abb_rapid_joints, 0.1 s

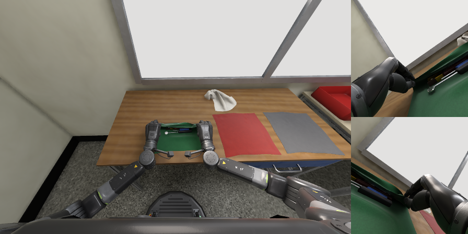R joints 24 39 -69 105 -62 -61 104, 489 -136 887, 81 3 -59, 58 3 81, 0, tips 17 36 124, 21 49 125, 4 47 125, -13 47 122, -28 66 109. L joints 7 24 -46 103 -71 -43 92, 491 96 887, 81 -5 -58, -58 3 -81, 0, tips 15 -35 125, 21 -49 125, 3 -50 125, -13 -48 122, -28 -49 109. Torso joints 356. Base. Head 0 49. Camera 72 -1 1445, 66 0 -75, 0 -100 0
T_ROB_R: MoveAbsJ [23.6,38.8,-69.4,104.8,-62.3,-60.6,104.1], vmax, fine, tool0;
T_ROB_R: g_MoveTo 0.0;
T_ROB_R: Set_thumb [16.6,35.9,123.8];
T_ROB_R: Set_index [21.5,49.2,125.3];
T_ROB_R: Set_middle [3.8,47.3,124.9];
T_ROB_R: Set_ring [-12.6,47.3,121.8];
T_ROB_R: Set_little [-27.9,66.1,109.3];
T_ROB_L: MoveAbsJ [7.2,23.6,-46.1,102.7,-70.8,-43.5,91.9], vmax, fine, tool0;
T_ROB_L: g_MoveTo 0.0;
T_ROB_L: Set_thumb [15.2,-35.3,125.0];
T_ROB_L: Set_index [21.0,-48.9,125.1];
T_ROB_L: Set_middle [3.0,-49.8,125.2];
T_ROB_L: Set_ring [-12.5,-47.7,121.8];
T_ROB_L: Set_little [-27.9,-49.4,109.5];
Set_torso [356.1];
Set_base [0.0,0.0,0.0];
Set_head [-0.1,48.6];

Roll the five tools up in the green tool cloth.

T_ROB_R: g_MoveTo 20.3;
T_ROB_R: Set_thumb [15.6,21.9,123.8];
T_ROB_R: Set_index [21.5,69.2,126.3];
T_ROB_R: Set_middle [3.8,68.3,125.9];
T_ROB_R: Set_ring [-13.6,72.3,122.8];
T_ROB_R: Set_little [-27.9,78.1,109.3];
T_ROB_L: g_MoveTo 20.0;
T_ROB_L: Set_thumb [15.2,-22.4,124.0];
T_ROB_L: Set_index [21.0,-68.9,126.1];
T_ROB_L: Set_middle [3.0,-70.8,125.2];
T_ROB_L: Set_ring [-13.5,-71.7,122.8];
T_ROB_L: Set_little [-28.9,-73.4,110.5];
